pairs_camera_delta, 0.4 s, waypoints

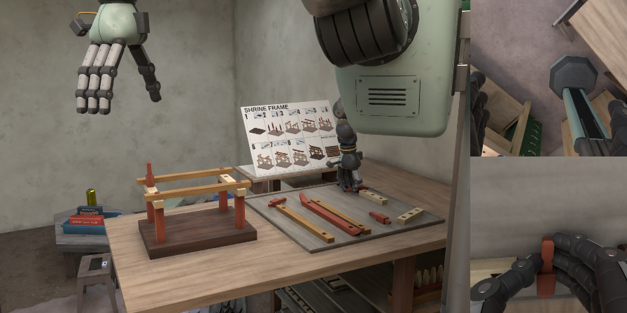R 449 119 1664, 17 94 30, -39 -22 90, 6, tips 0 -14 145, 23 12 146, 0 10 146, -23 12 147. L -178 -96 711, 3 97 24, 46 -23 86, 126, tips 0 76 145, 23 -74 147, 0 -74 147, -23 -74 147. Base. Camera 559, -3 -97 -24

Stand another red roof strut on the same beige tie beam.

R: position x=-15 y=-38 z=-18 rotation rx=-0.2 ry=+0.2 rz=+0.5 grip=-6 thumb thumb_x=+0 thumb_y=+23 thumb_z=-12 index index_x=+0 index_y=-12 index_z=-5 middle middle_x=+0 middle_y=-12 middle_z=-5 ring ring_x=+0 ring_y=-14 ring_z=-6 | L: position x=+0 y=+0 z=+0 rotation rx=+0.1 ry=+0.0 rz=+0.0 | base forward=+0 left=+0 turn_left=+0.0
